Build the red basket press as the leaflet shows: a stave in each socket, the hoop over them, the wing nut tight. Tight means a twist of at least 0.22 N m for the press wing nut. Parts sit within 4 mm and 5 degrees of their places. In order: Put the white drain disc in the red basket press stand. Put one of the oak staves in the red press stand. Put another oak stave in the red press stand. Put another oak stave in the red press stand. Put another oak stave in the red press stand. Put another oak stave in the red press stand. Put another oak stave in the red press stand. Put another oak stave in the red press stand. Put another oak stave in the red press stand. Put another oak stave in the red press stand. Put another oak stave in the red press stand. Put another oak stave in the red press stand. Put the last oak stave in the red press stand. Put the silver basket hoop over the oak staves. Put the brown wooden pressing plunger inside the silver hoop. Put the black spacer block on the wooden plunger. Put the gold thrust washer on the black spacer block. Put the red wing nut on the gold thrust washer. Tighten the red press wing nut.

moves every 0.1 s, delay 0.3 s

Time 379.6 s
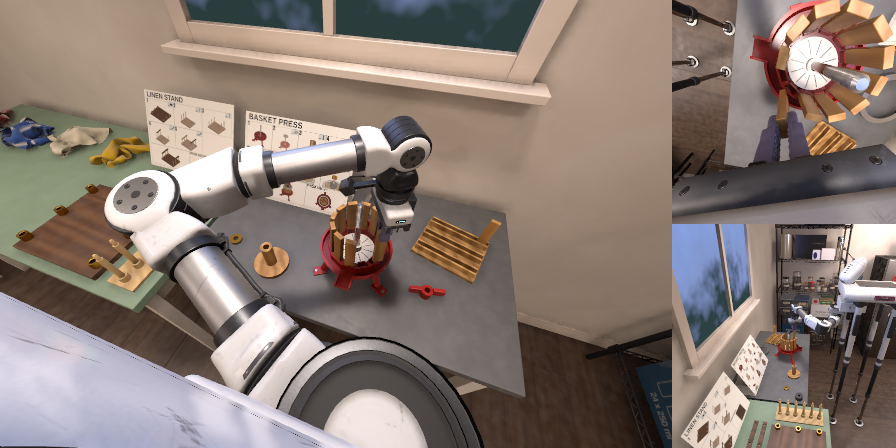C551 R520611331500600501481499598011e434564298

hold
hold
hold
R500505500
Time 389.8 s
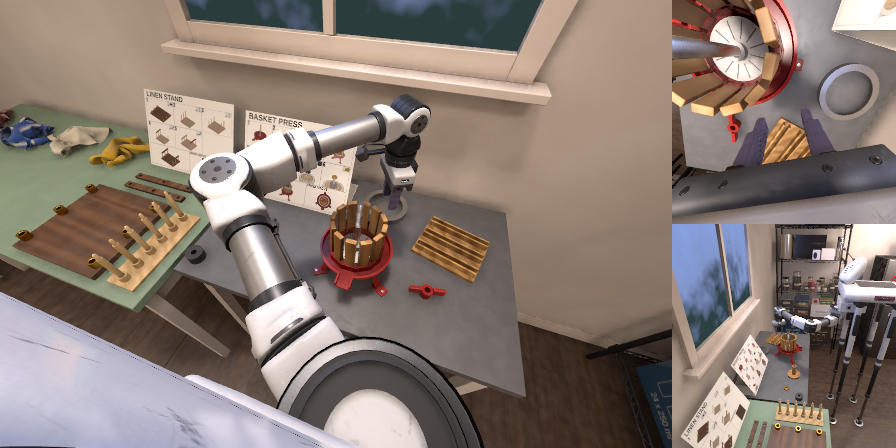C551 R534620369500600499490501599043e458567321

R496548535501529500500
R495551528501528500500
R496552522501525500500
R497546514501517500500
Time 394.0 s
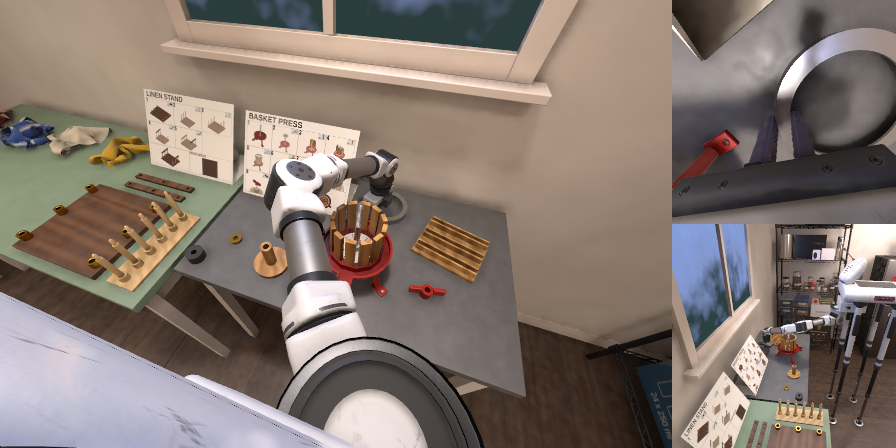C551 R533668396500600500562500578017e479577331

R492442490500508499500
R490443487500509499500
R488445483500509500500
R486446480500510500500
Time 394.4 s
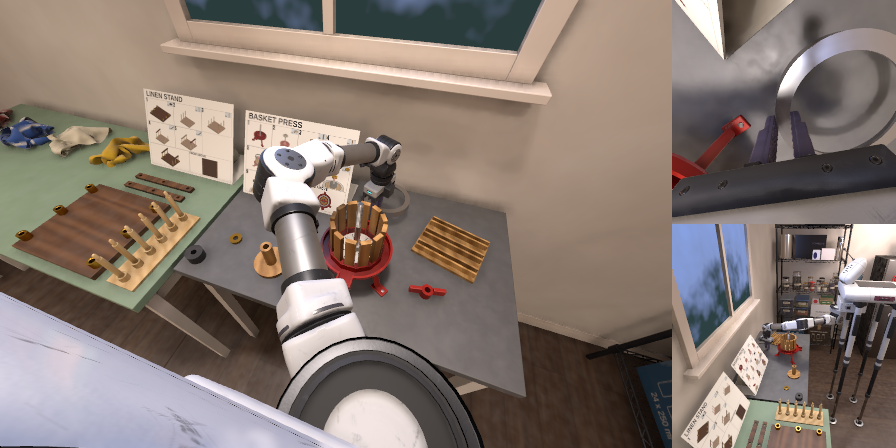C551 R532653394500600500565500576018e475568329

R484448477500510499500
R482450475500510499500
R480452472500509499500e470481476
R479454470500510499500e468488475
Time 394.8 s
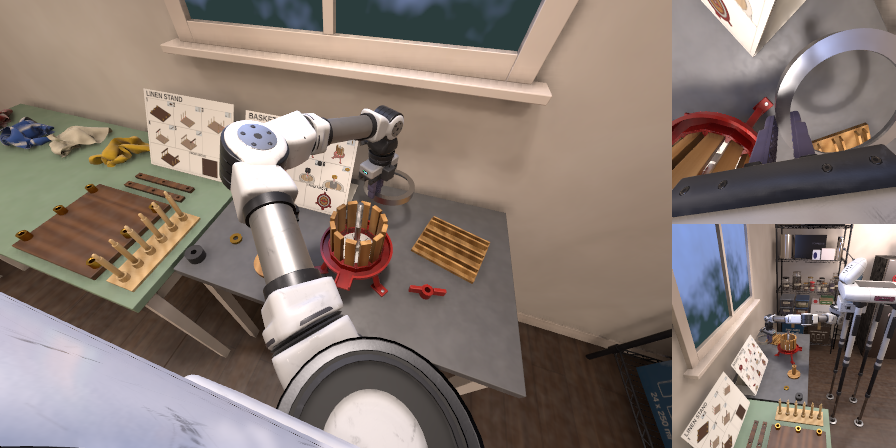C551 R527631388499600500575501567018e467554323

R477457469500510499500e466497474
R476459467500510500500e468495472
R474462464500509500500e468495469
R473466461500509499500e467502468
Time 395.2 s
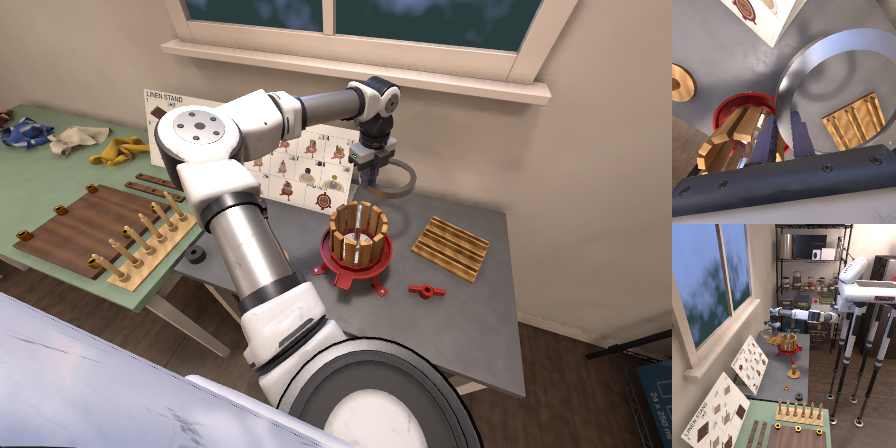C551 R519612377500600500583500555018e455546313

R470476458500510499500e465508465
R468488456500510499500
R471506459500509499500
R478527467500508499500
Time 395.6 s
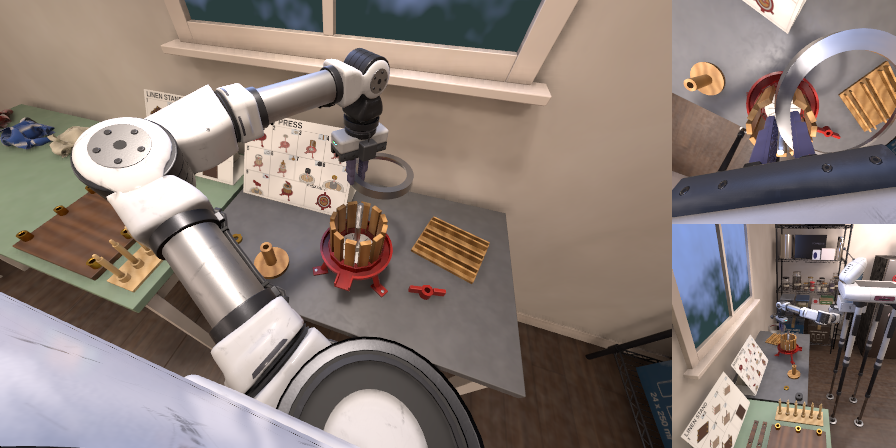C551 R509597362499600500590501543018e442545301

R486538479499506499500
R493537490
R498525496
R500511498
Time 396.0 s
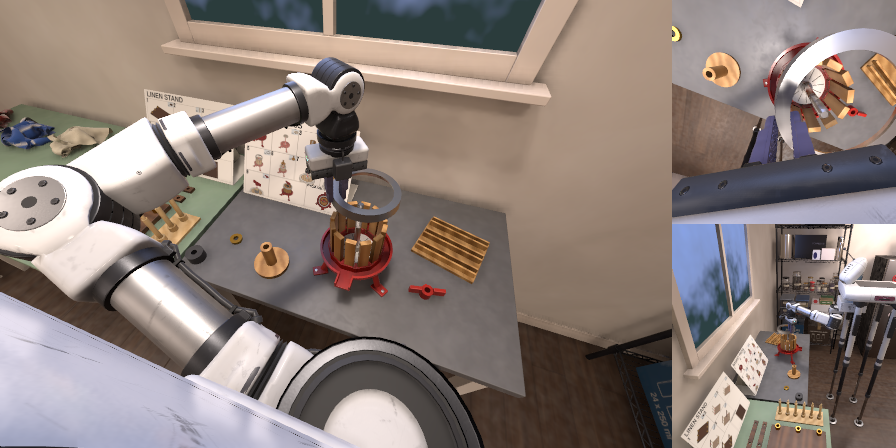C551 R498599346499600501595501531018e430549287

hold
hold
hold
R500506501502500499500
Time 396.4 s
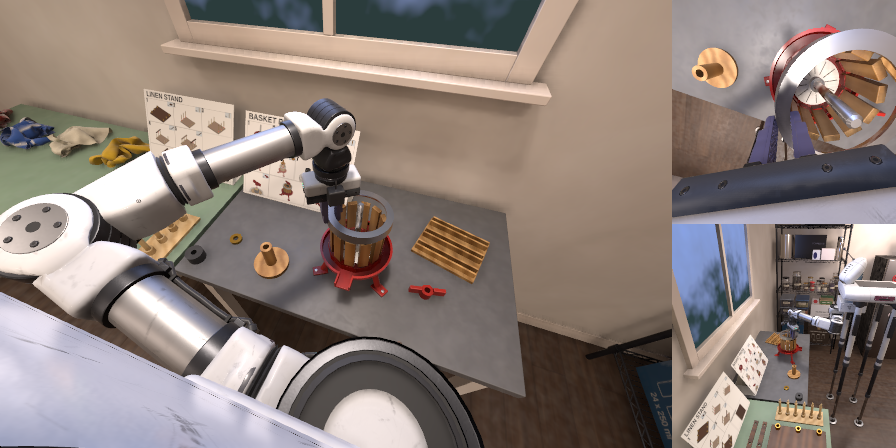C551 R496610343499600499596501529018e427555285

R500513501503500499500
R500516500
R500514500501500500510
R500509500500500499506
hold
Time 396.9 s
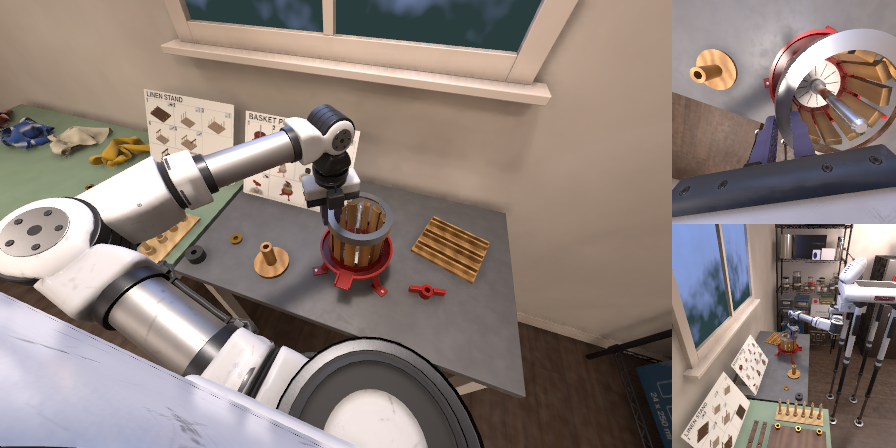C551 R496613343499600501596501529018e427557284

hold
hold
hold
R500498500
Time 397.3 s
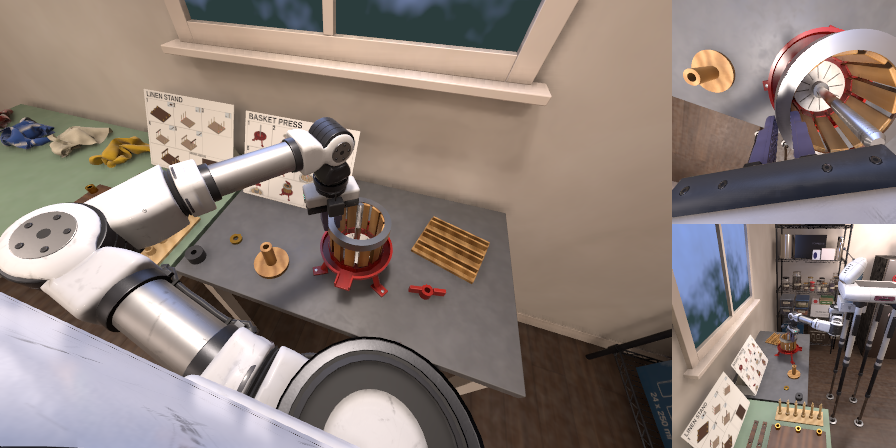C551 R495617344499600502596501529021e426559285

R498488500499500500500
R493479501498500500500
R481484502499496499500
R467498504499493500536
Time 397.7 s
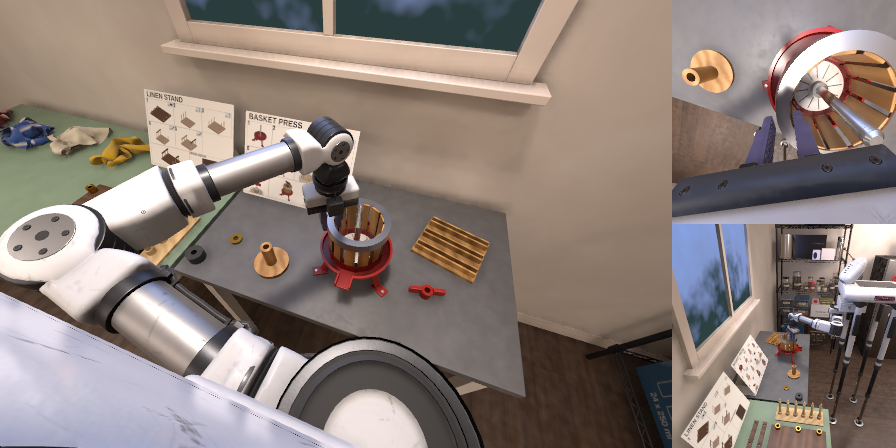C551 R496617344500600502596500529024e426559284

R457512506500490500500
R454521507500488500500
R454527506500487500500
R454529506500487500500
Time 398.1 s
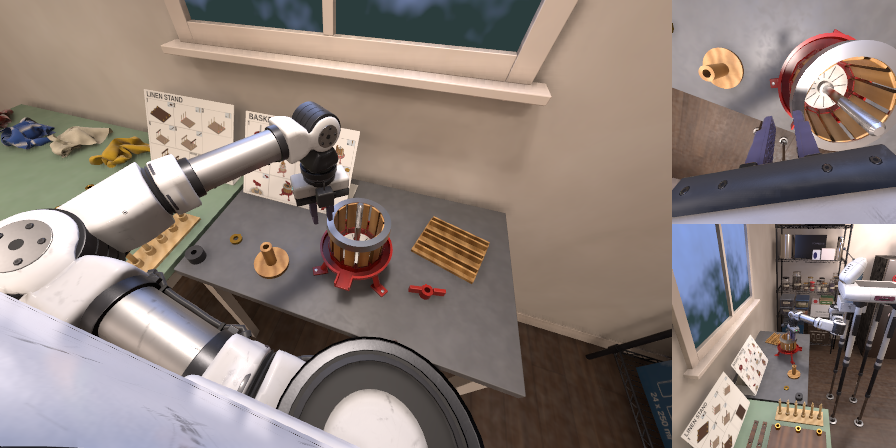C551 R488612344500600500594500533024e424557280

R456531506500487500500
R457532506500487501500
R459534506500488501500
R462535506500488500500
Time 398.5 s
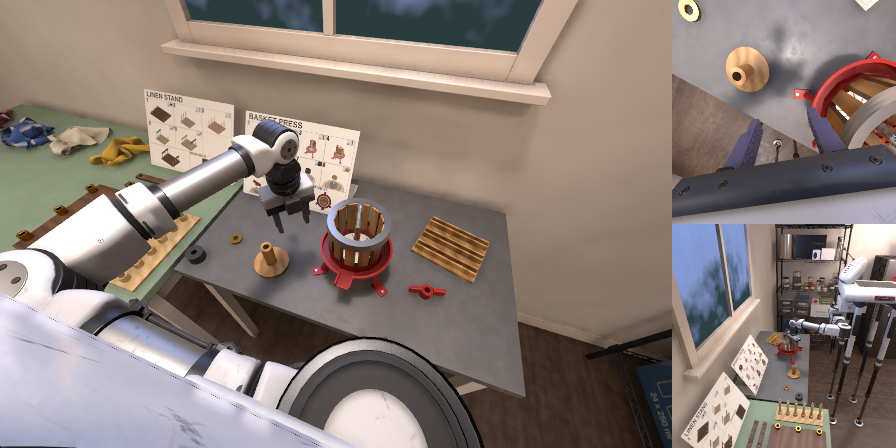C551 R469622347501600500587499549060e420563271

R472532504500492500500
R481526502
R491514501501499501500
R497505500
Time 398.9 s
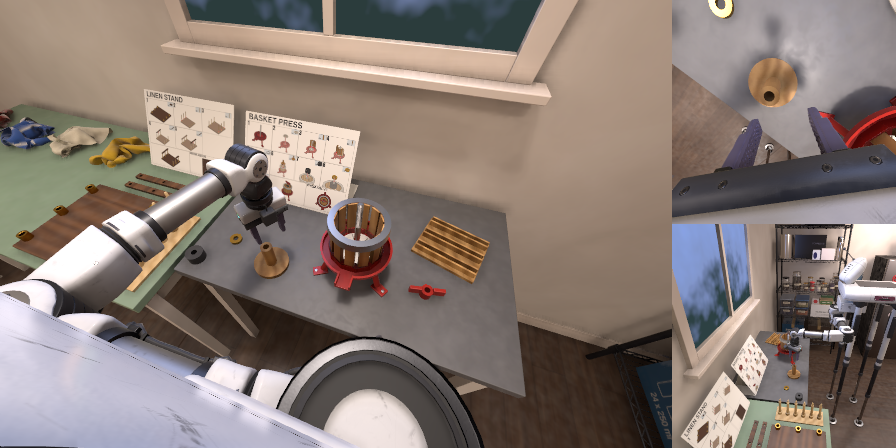C551 R453636349501600500577500564060e418570266

hold
R500500500
R500501501
R501510500
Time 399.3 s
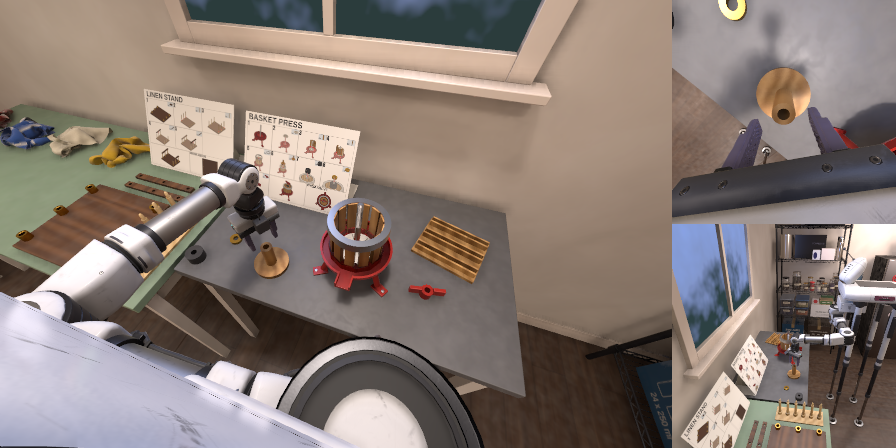C551 R447643350500600500574500567060e417573265

R501520499
R501524498
R501521499
R500513499
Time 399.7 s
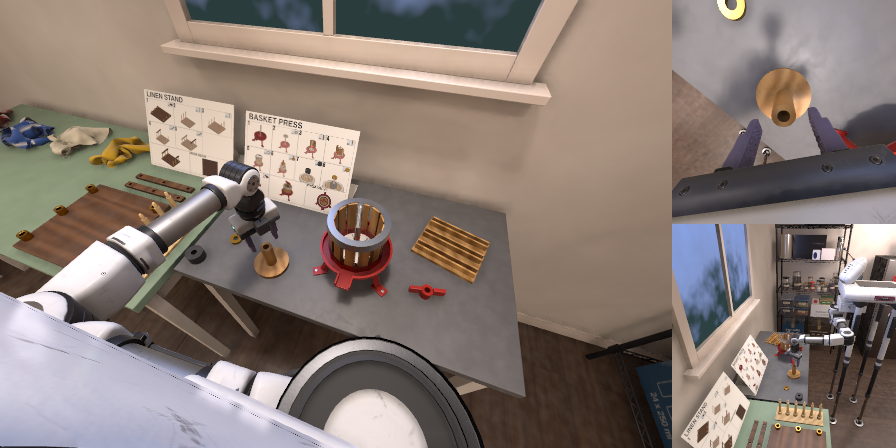C551 R447645350500600500575500567060e417574265

hold
hold
R500500500500500500460
hold
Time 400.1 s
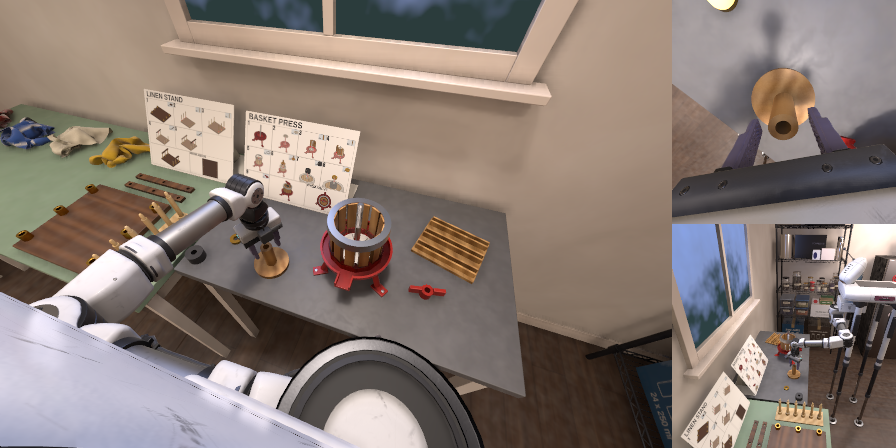C551 R448653349500600500575500567060e417578265

hold
hold
hold
hold
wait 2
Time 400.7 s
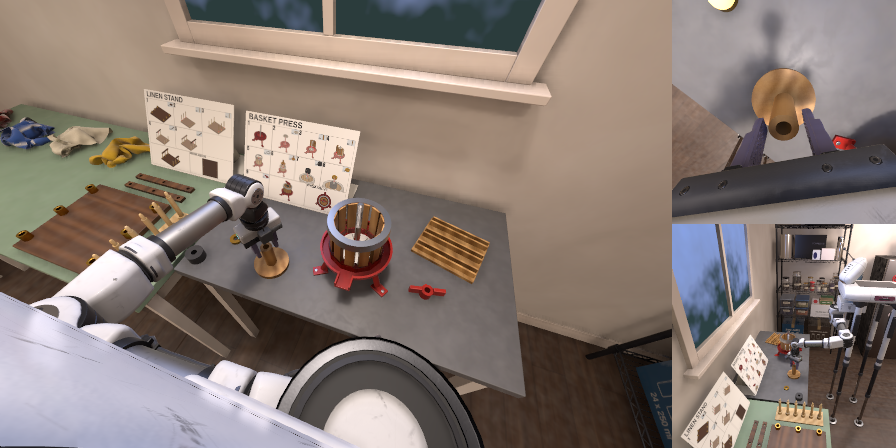C551 R448653349500600500575500567039e417578265

R500497500
R501482500
R502463500
R505449500
R508444500
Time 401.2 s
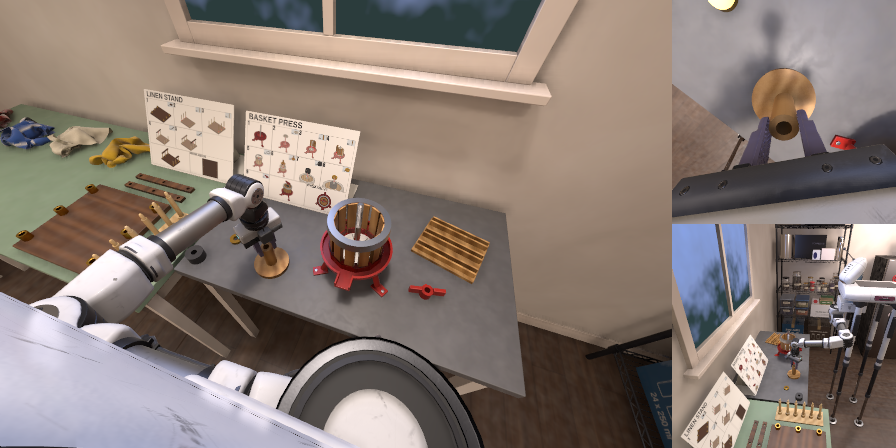C551 R448652349500600500575500567033e418578265

R513443500
R518445500
R523447500
R527448500
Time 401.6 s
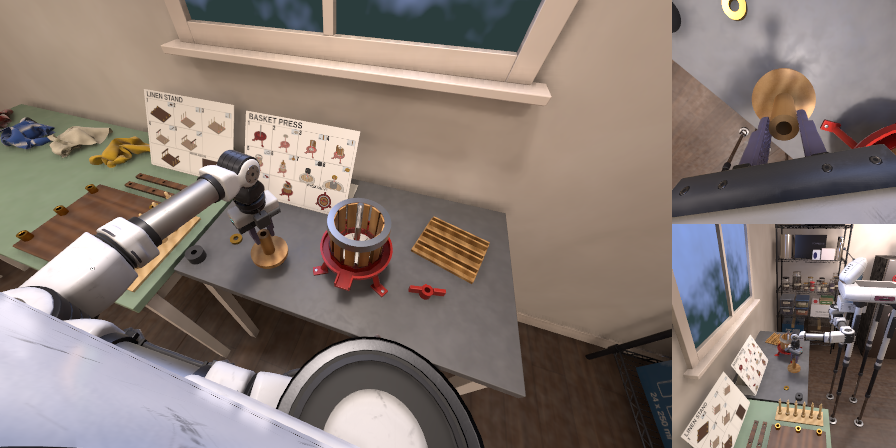C551 R450634349500600500575500567033e418568264

R531451500
R534454499
R537457499
R541459499
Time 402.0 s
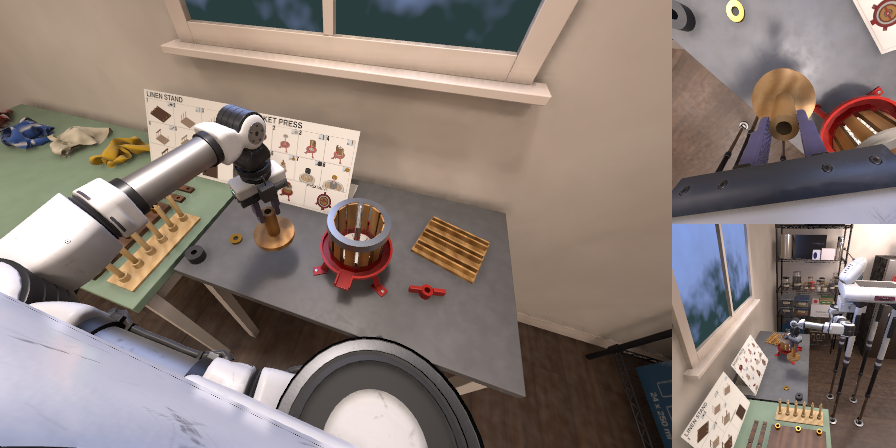C551 R459612349500600500575500567033e420557267

R544462499
R547465500
R549469500
R552473499e520494533
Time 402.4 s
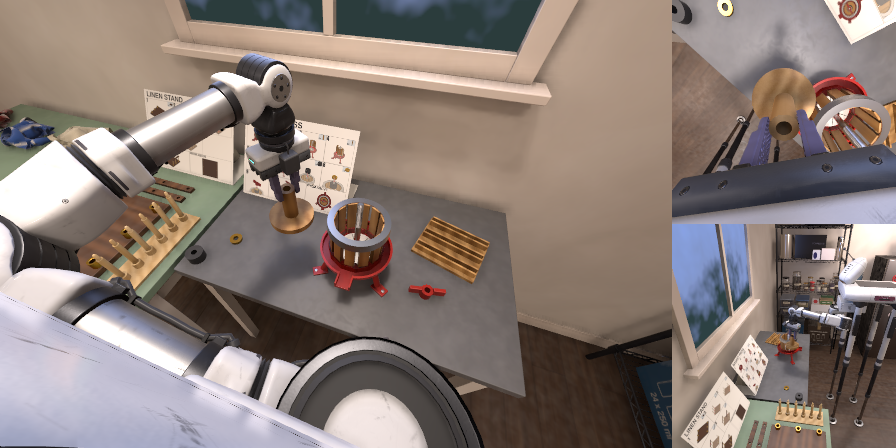C551 R474594349500600500575500566033e425547273

R554480499e521498535
R553488499
R543500499
R529510499
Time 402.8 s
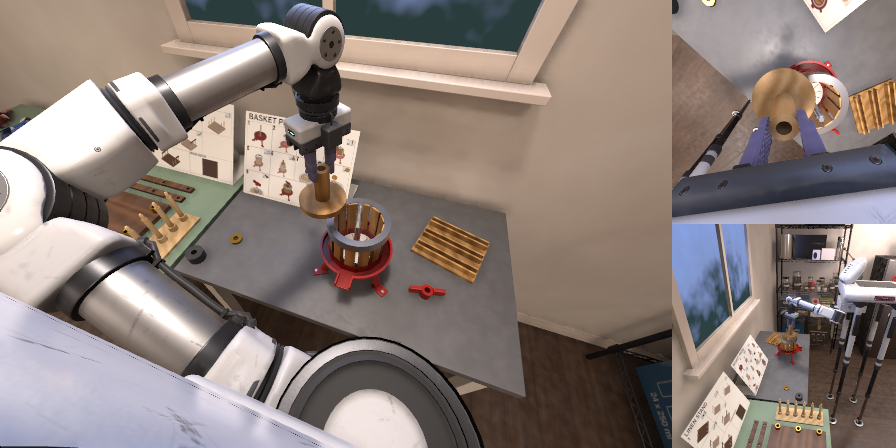C551 R494581348500600500575500566033e433539284

R514510500
hold
hold
hold
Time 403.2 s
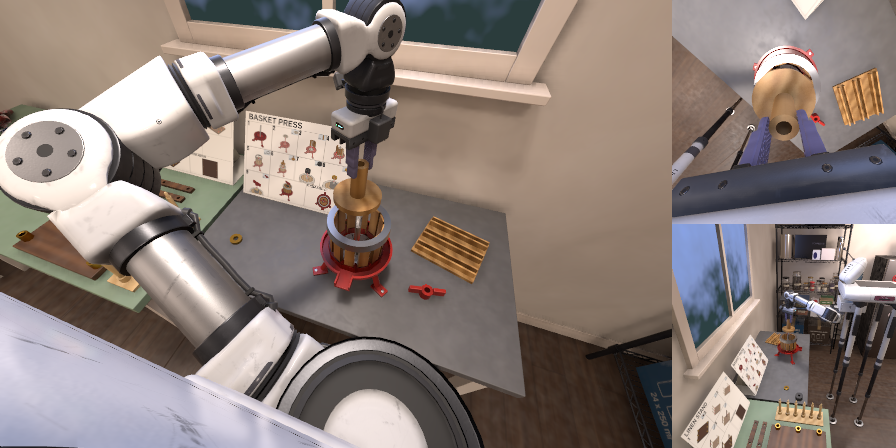C551 R512580348500600500575500566033e440538295

hold
R500506499
R500513499
R500521499
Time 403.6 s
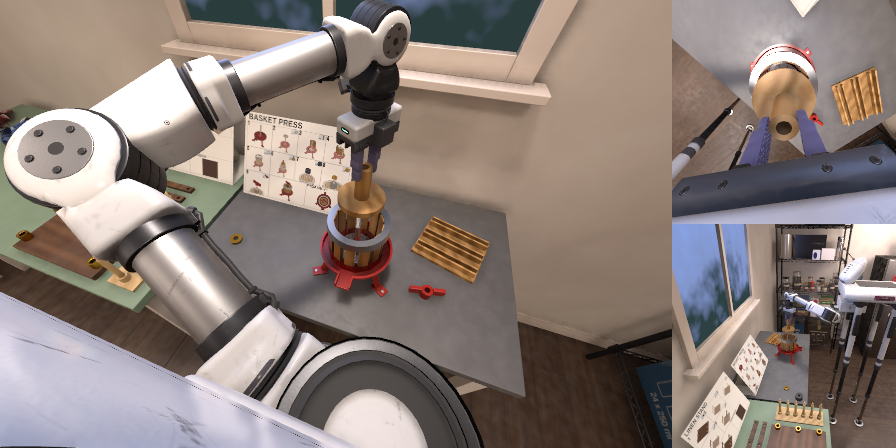C551 R513581348500600500575500566033e441538295

R500526500
R500534500
R500541500
R500545499
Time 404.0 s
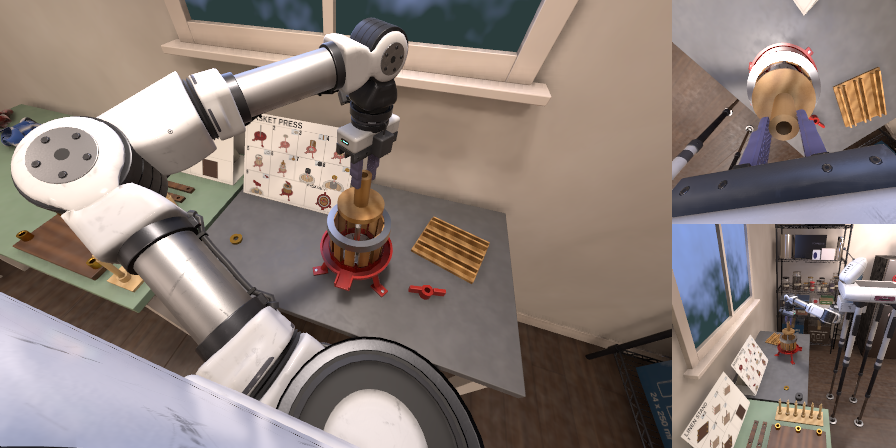C551 R513587348500600500575500566033e440540296

R500546499
R500546499
R500544500
R501535500
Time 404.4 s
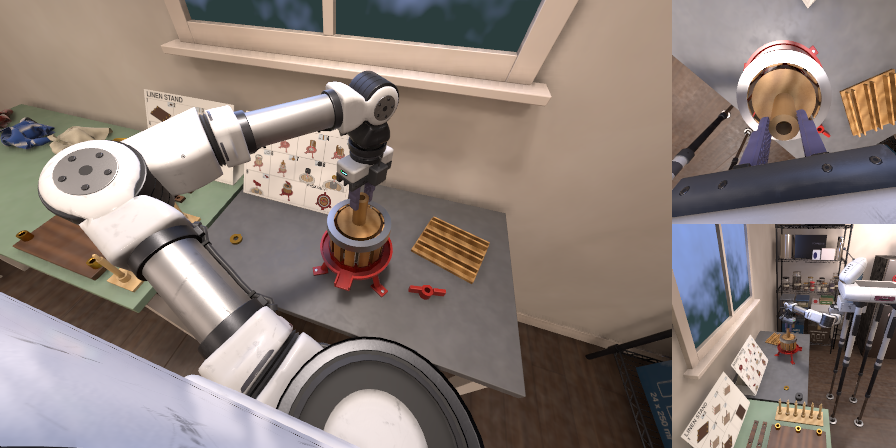C551 R513604348500600500575500567033e438547297

R500525500500500500517
R500512499
R500504499
R500500500
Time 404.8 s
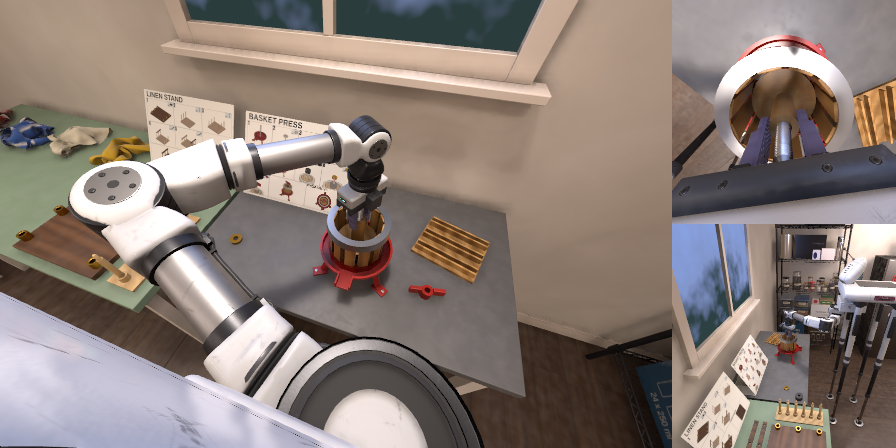C551 R513621348500600500575500566033e437555299

R500497500
R499483500
R495470501
R482469501
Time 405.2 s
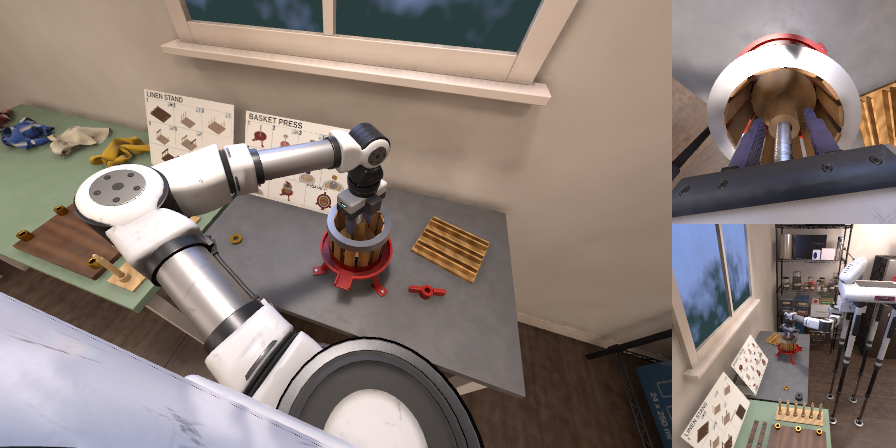C551 R513623348500600500575500566050e437557300

R466478502500498500500
R452492503499496500500
R445502503499495500530
R442509503500494500500
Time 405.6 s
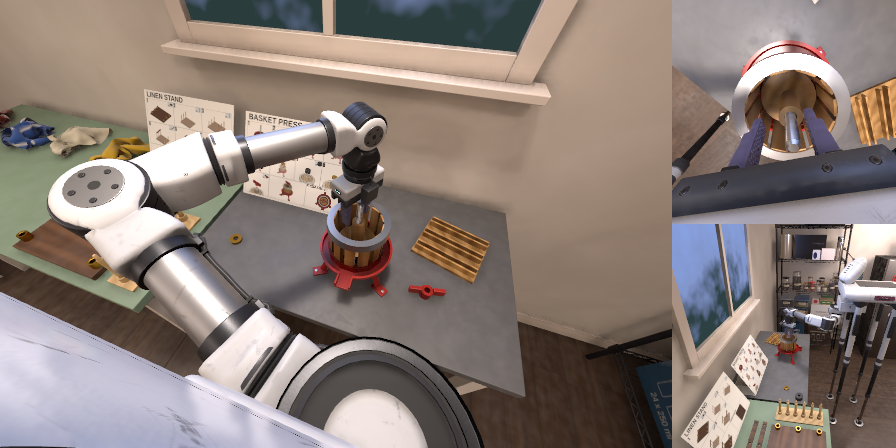C551 R508612348500600501575500567050e435553297

R442512504500494500500
R443515504500494500500
R443517503500494500500
R443517503500494501500
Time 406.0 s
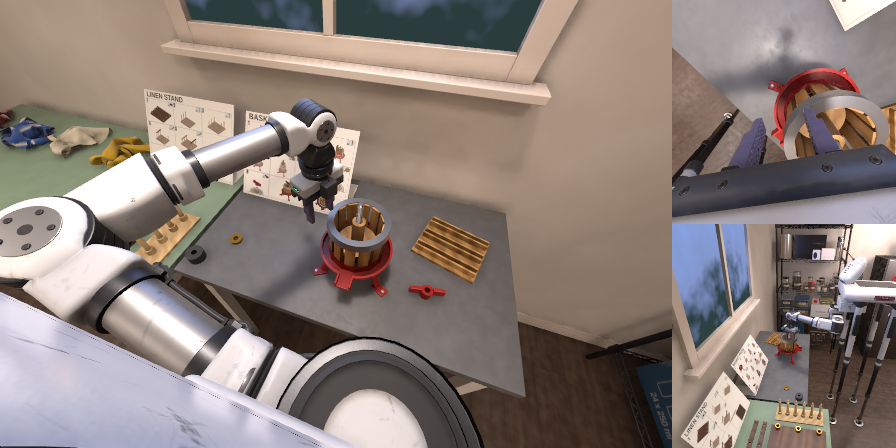C551 R486613349500600500569500572050e427555283

R444518503500494501500
R444519504500494501500
R444521503500493500500
R445521503501493500500
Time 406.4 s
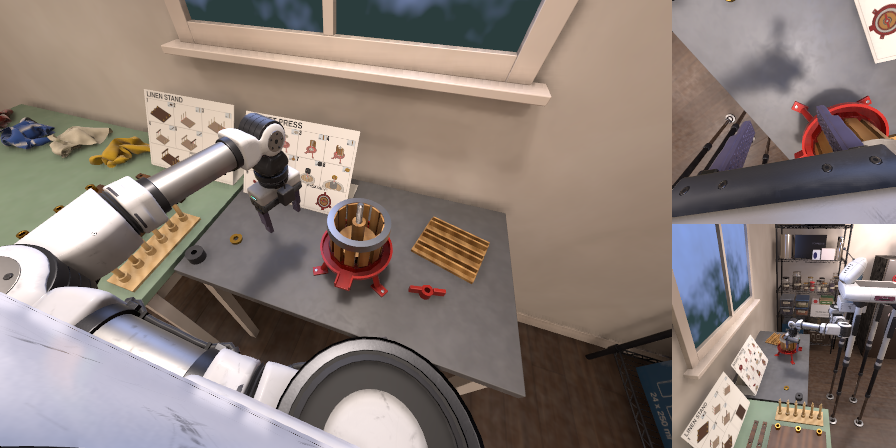C551 R463620350501600500563500577080e421560271

R445522503501494501500
R446522504500494501500
R446524503500494501500
R446524503500494501500
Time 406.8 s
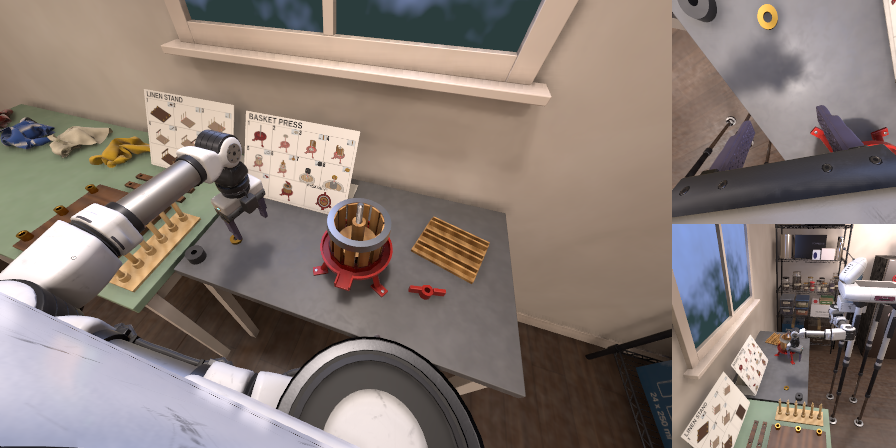C551 R440628351501600500556499583080e418565264

R446525503500494501500
R447526504500494500500
R448528504501494500500
R449530503501494501500
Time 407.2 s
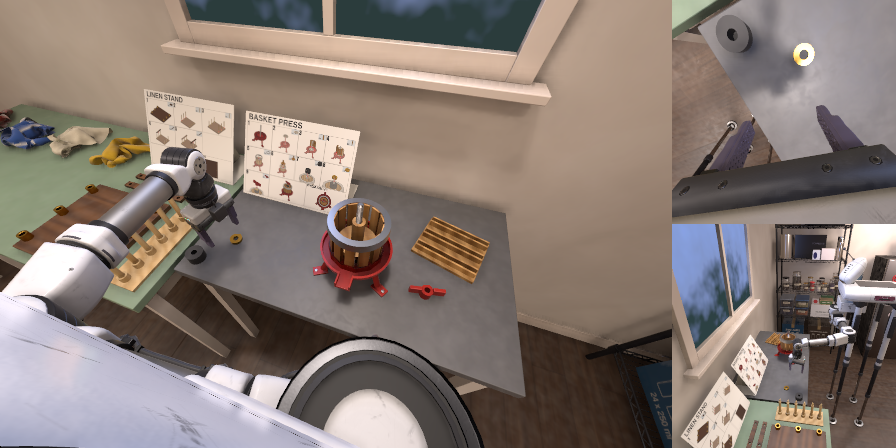C551 R417638352500600500548500588080e417570262

R453532503500495501500
R463530503
R475526503
R488516501
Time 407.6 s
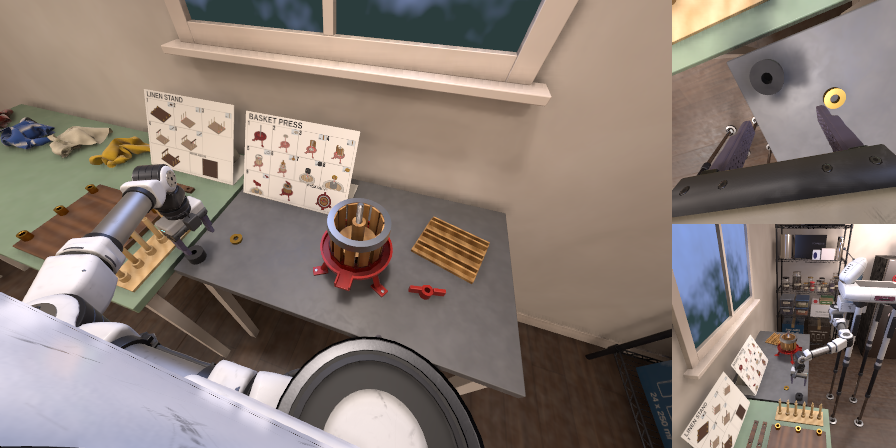C551 R396650353501600500541500591080e418577266

hold
hold
hold
R500511501
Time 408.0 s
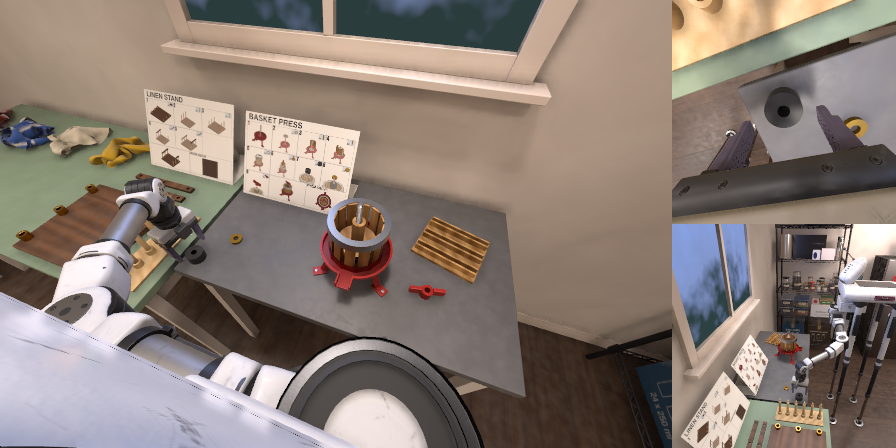C551 R387659354501600500540500592080e420584271

R499522501
R500527501
R500523501
R500514500
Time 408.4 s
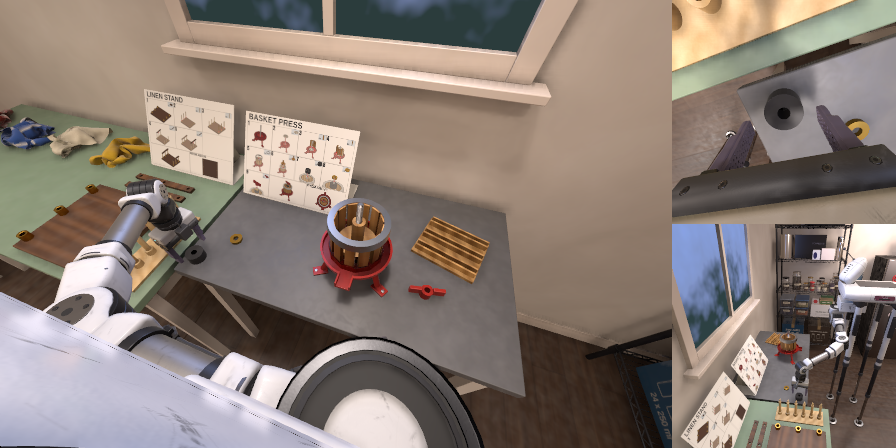C551 R387662354500600500540500592080e420584271

hold
hold
R500499500500500501460
R500500500500500501460
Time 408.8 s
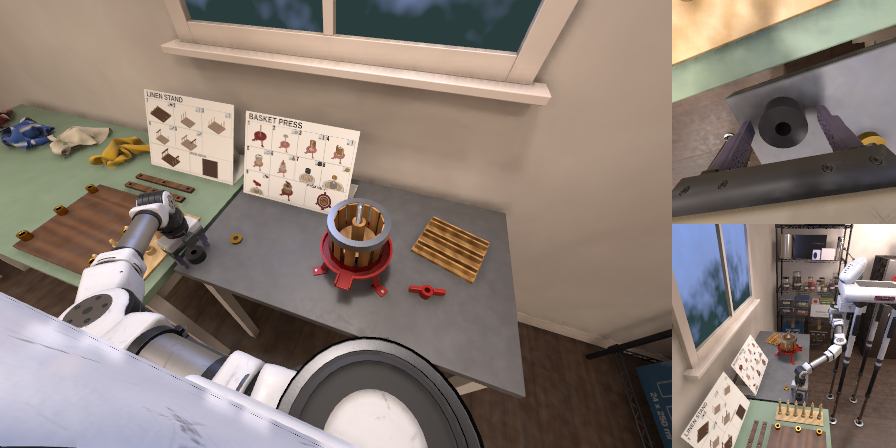C551 R387669354501600500540500592080e421589273

R500500500500500500460
hold
R500500501500500500464
hold
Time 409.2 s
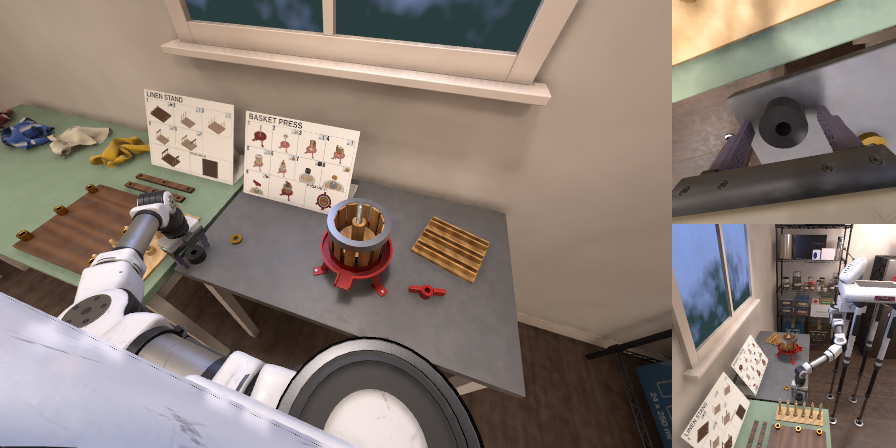C551 R387669354500600500540500592080e421589273

hold
R500500500
R501498500
R507487500500500500500
R515473499
R528463498
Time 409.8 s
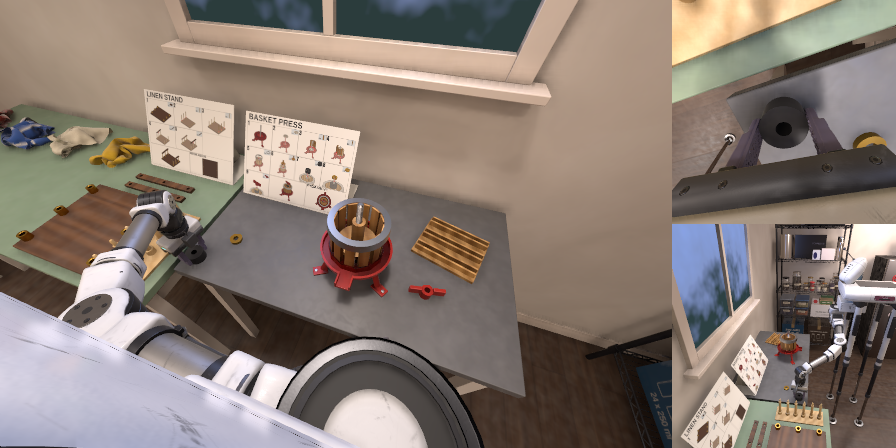C551 R387669354500600500540500592054e421589273

R540461497
R548462497
R550464497500500499500
R550466497
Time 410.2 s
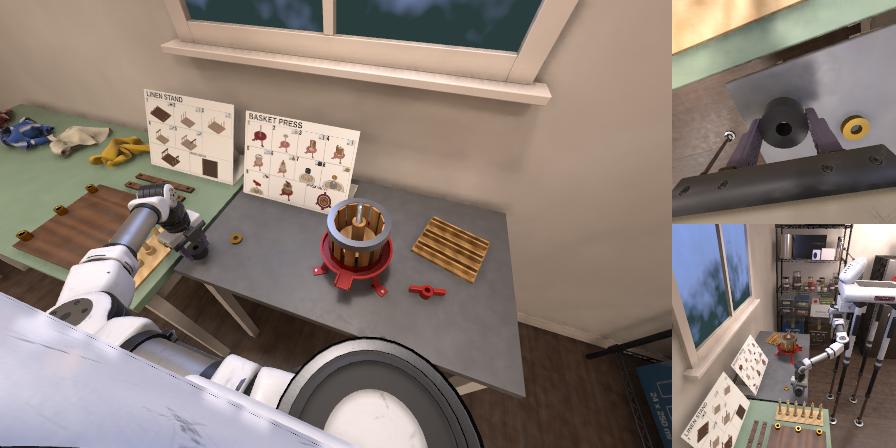C551 R393661354500600500540500592054e419584269

R551466498
R551466497
R551467497
R551468497
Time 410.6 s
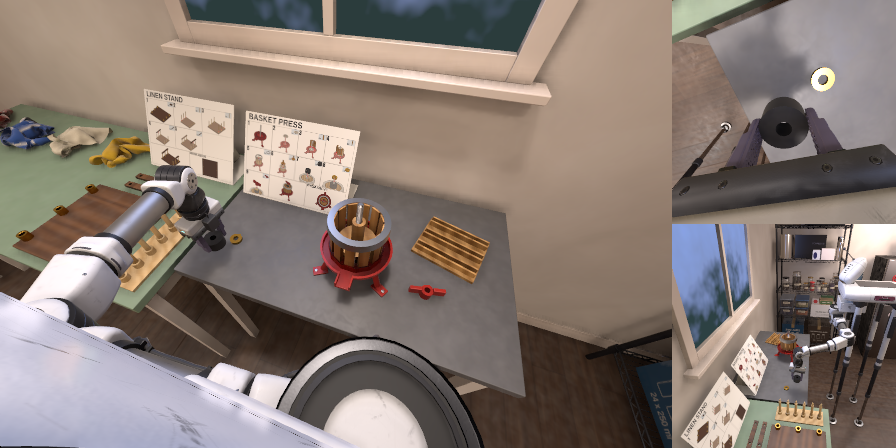C551 R415645353500600500540500592054e417573263

R551468497e503487507
R552468497e504486509
R552469497e505484511
R553469498e507481515
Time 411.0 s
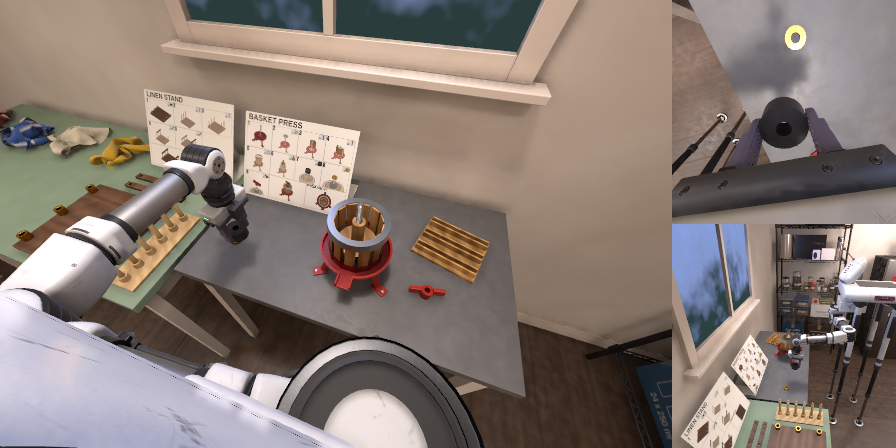C551 R433634352499600500540500592054e417567263

R552469498e508482517
R553470498e510482520
R553471497e512480521
R553471497
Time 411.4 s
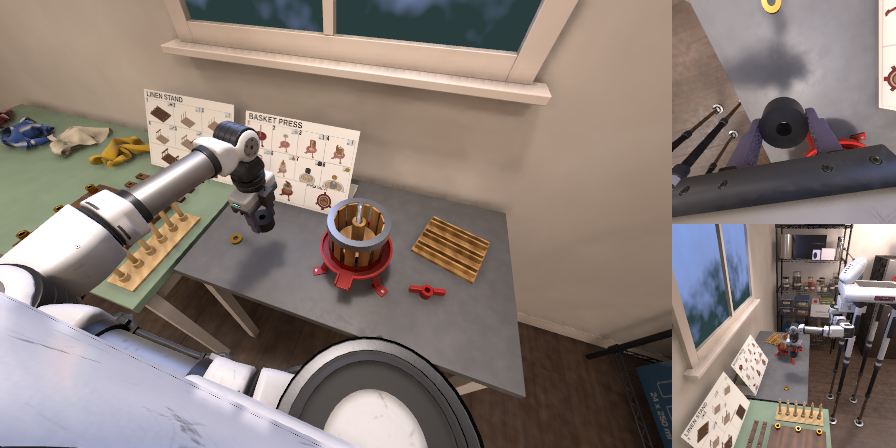C551 R454621351500600500540500592054e419560267

R553471497
R553473497
R554474497
R554476497
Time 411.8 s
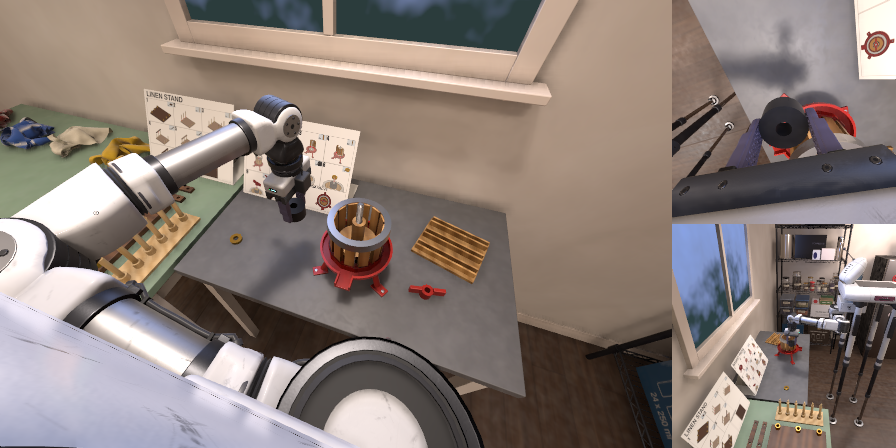C551 R476610350499600500540500592054e424552276

R553480497
R545489498e519502530
R534498498e514512526
R519502499
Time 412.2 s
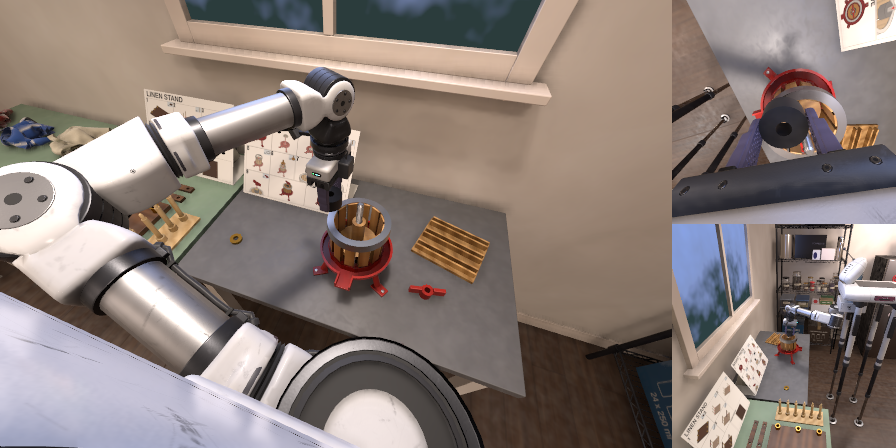C551 R498600349500600500540500592054e432545287

hold
hold
hold
hold
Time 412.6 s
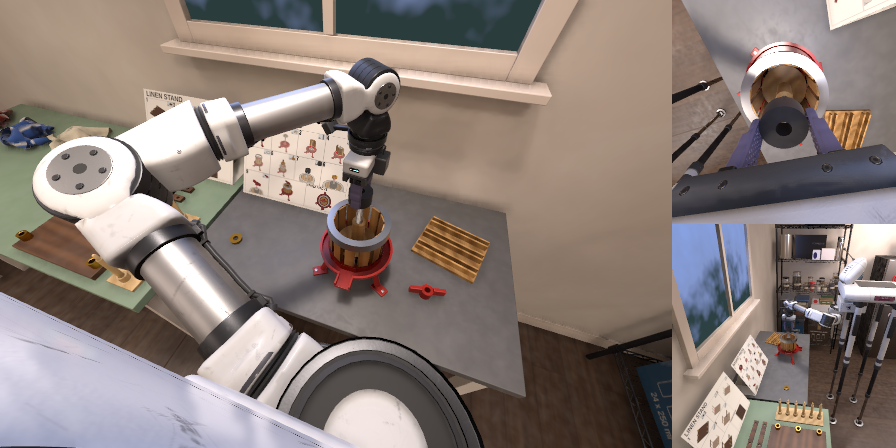C551 R513597348500600500540500592054e438546297

hold
R501504500
R501510499
R501515499
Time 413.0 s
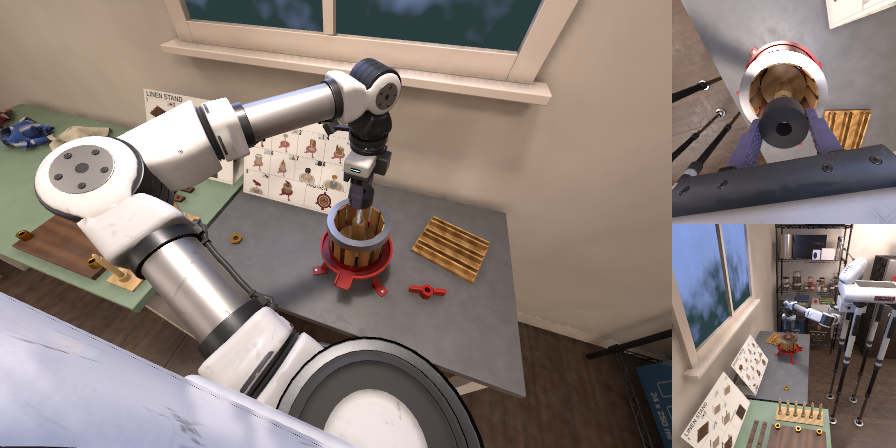C551 R513598348500600500540500592054e438546297

R500518499
R500525500
R500530500
R500527500
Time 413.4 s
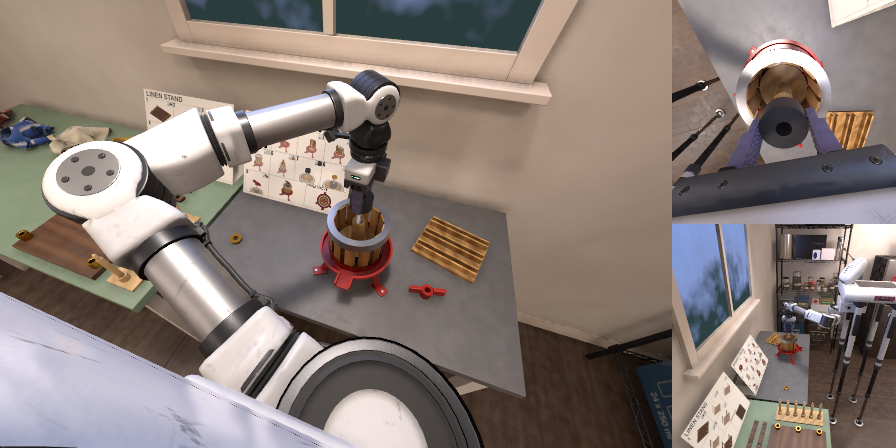C551 R513602348500600500540500592054e438548297

R500520499500500500514
R500510499
hold
hold
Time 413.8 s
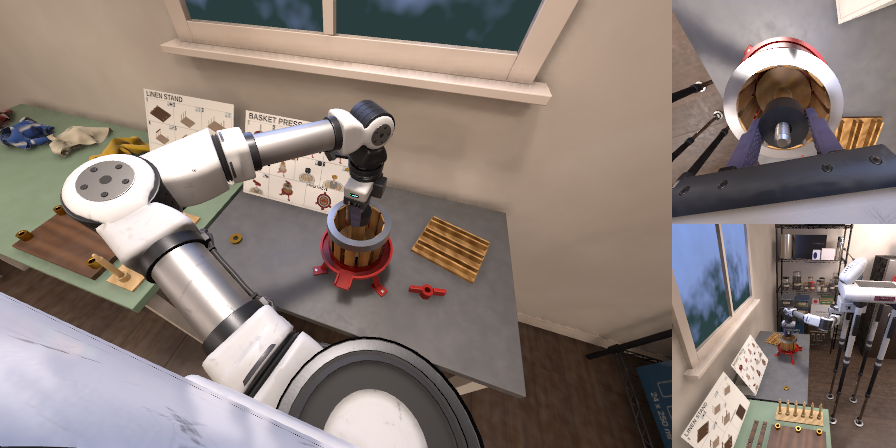C551 R513614348500600500540500592054e437553299

R499498500
R498486500
R495474502
R482476505
